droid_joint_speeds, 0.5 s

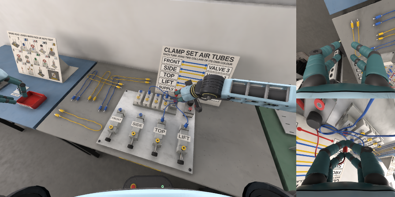R joints 93 61 -108 121 -123 50 140, 512 -171 144, 52 23 -82, -39 92 1, 0, tips 19 -5 131, 19 6 132, -19 6 133, -19 -10 133. L joints 96 76 -88 67 -86 103 -43, 442 547 234, -8 -12 -99, 83 -56 0, 25, tips 19 20 131, 19 -20 131, -19 -20 131, -19 20 131. Torso joints 757. Base. Head -1 52. Camera 129 0 610, 62 -1 -79, -1 -100 0

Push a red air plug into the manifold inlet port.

[-0.02, 0.00, 0.00, 0.00, -0.03, -0.01, 0.01, 1.00, 0.000, 0.000, 0.000, 0.000, 0.000, 0.000, 0.000, 0.000, 0.000, 0.000, 0.000, 0.000, 0.00, 0.00, 0.00, 0.00, 0.00, 0.00, 0.00, 0.78, 0.000, 0.000, 0.000, 0.000, 0.000, 0.000, 0.000, 0.000, 0.000, 0.000, 0.000, 0.000, 0.000, 0.000, 0.000, 0.000, 0.00, 0.00]
